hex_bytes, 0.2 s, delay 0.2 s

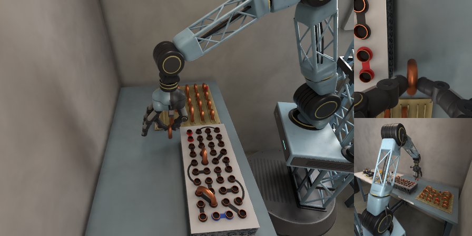R -55 554 582, -6 100 0, -100 -6 -5, 10, tips 0 -19 175, 30 95 176, 0 14 178, -30 95 176. Base. Camera 694, -3 66 75, 100 5 0

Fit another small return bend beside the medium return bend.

A29777779800800800FFF800800800800800800800800800800800800800800800
